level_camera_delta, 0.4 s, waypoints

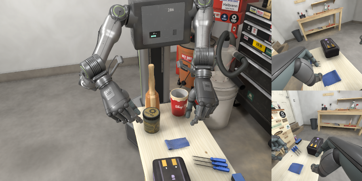R -25 530 642, 57 82 10, 16 0 -99, 15, tips 18 32 148, 18 79 150, 8 52 88, -12 48 79, -25 46 71. L 178 580 670, -33 94 -8, -23 0 97, 13, tips 18 -34 148, 18 -78 149, 7 -52 88, -12 -48 79, -25 -46 71. Camera 714, -3 55 84, 100 6 0

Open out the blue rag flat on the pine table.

R500586500500500500501t499500500i500500500m500500501r500500501l500500500 L498593502500501500499t500500500i500500500m500500500r500500500l500500500
